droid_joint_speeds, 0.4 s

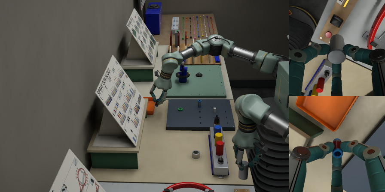R joints 107 32 -114 70 -108 83 17, 671 -278 73, 28 -7 -96, -96 8 -28, 12, tips 0 -14 146, 13 7 146, -12 7 147. L joints 120 74 -96 110 -127 139 40, 379 422 172, 0 0 -100, 57 82 0, 26, tips 0 21 146, 18 -11 146, -18 -11 147. Torso joints 298. Base. Camera 693 1539 1037, 2 -89 -46, -100 0 -5

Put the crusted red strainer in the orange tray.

[-0.23, -0.07, 0.08, -0.91, 0.20, -0.11, -0.78, 1.00, 0.000, 0.000, 0.000, 0.000, 0.000, 0.000, 0.000, 0.000, 0.000, 0.00, 0.00, 0.00, 0.00, 0.00, 0.00, 0.00, 0.92, 0.000, 0.000, 0.000, 0.000, 0.000, 0.000, 0.000, 0.000, 0.000, 0.000, 0.000, 0.000, 0.000]
